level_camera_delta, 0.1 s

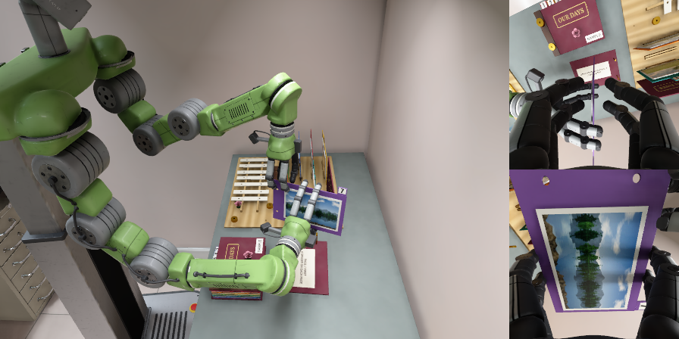R 105 662 743, 43 3 90, 4 -100 1, 126, tips 18 -76 144, 18 76 145, -18 76 145, -18 -77 145. L 36 590 773, -1 100 -4, 42 4 91, 27, tips 18 22 146, 18 -21 146, -18 -21 146, -18 21 146. Base. Camera 904, -4 57 82, 100 7 0

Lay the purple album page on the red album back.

R500513501499501502495t500512504i500480506m500478506r500524507 L500500500500500500499t500500500i500500500m500500500r500500500 B500500500
